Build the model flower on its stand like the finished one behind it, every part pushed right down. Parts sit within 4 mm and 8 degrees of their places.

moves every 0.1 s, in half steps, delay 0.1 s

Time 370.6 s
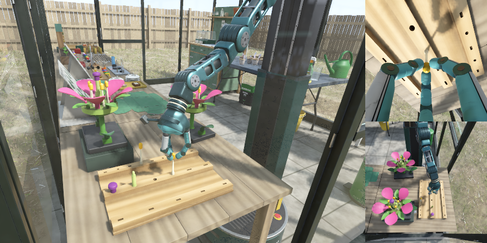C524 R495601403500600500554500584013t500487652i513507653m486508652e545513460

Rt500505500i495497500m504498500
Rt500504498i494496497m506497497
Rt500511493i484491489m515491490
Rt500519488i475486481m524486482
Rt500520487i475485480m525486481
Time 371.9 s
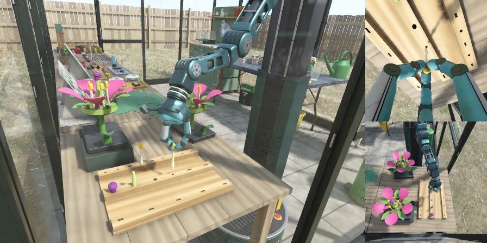C524 R495590403500600500554500584006t500490651i510506652m489507652e549518464

R506442572501506498500
R507444586499508497500
R507448592499508497500
R508450594499508496500
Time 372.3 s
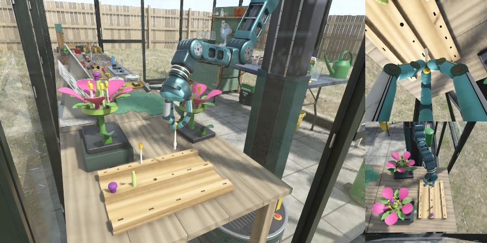C524 R496577417501600499557500582006t500490651i510506652m489507652e555526475

R511452593499508496500
R511452593501510498500
R513454594501510498500
R512452596499510497500
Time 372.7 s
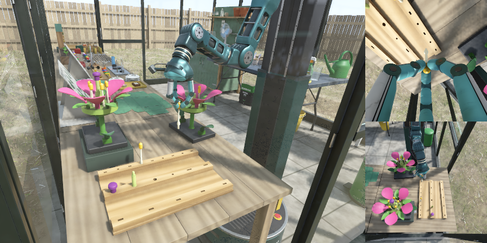C524 R498567437502600498563500578006t500490651i510506652m489507652e559531485

R512452596499510497500
R513450594501510498500
R514450590500510500500
R517448589500510500500
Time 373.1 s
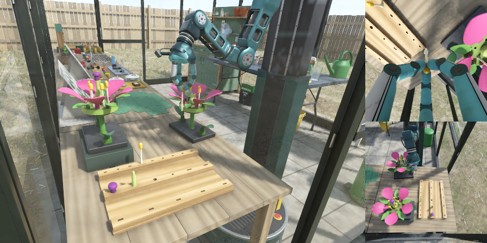C524 R501556457503600497568500573006t500490651i510506652m489507652e562534493

R524450592500512500500
R529456591502516501500
R532476588506518502500
R532498582506516502500
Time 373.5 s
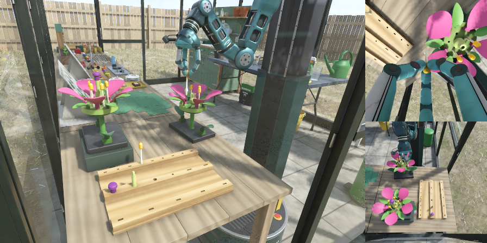C524 R505546476502600496575502566006t500490651i510506652m489507652e564535499

R527514565506514500500
R522520546506510500500
R511514523
R504506508
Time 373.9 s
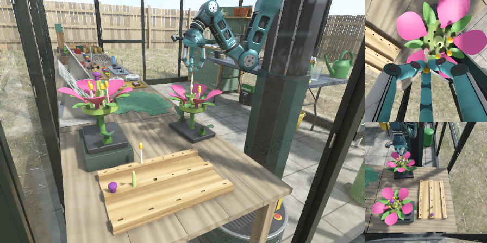C524 R511547490500600500581500558006t500490651i510506652m489507652e572537503

hold
hold
R498528499
R500556500501500498500
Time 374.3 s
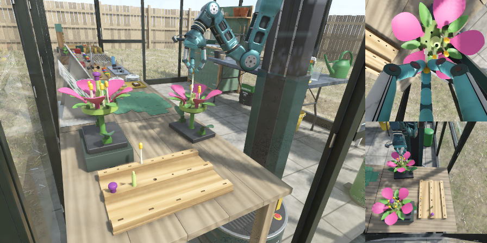C524 R512548491500600500581500558006t500490651i510506652m489507652e573537503

R502568501
R499562502
R499550502t500518489i475487481
R499536502
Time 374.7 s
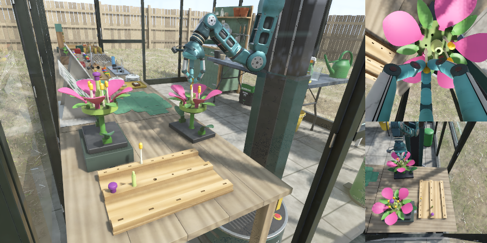C524 R512561491501600501581498558006t500490651i510506652m489507652e581538503

R500518500
Ri475487482
R500500500i475487482
Ri475487482
Ri475487482
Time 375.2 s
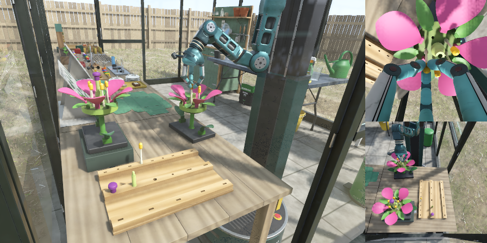C524 R512566492501600501581499558006t500490651i510506652m489507652e584538504

R501502498i475487482
R501504498i475487482
R501506498i475487482
R500506500i475487482
R500508500i475487482
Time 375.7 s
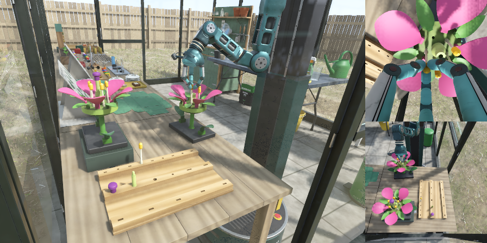C524 R512566491501600501581499558006t500490651i510506652m489507652e584538504

R500510500i475487481
R502508501i475487481
Ri475487482
R500504500i475487482
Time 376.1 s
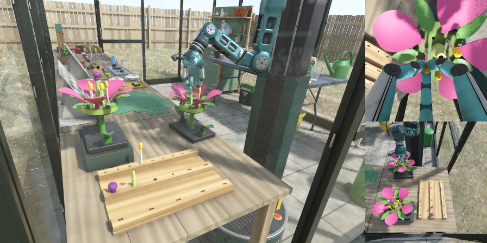C524 R512568491501600501581499558006t500490651i510506652m489507651e585538504

Ri475487482
Rt500520487i473486479m527485479
R500508500t500521486i471485477m528484477
R500514500i471485477m529484477
R500518500i471485476
R502518501i471485477
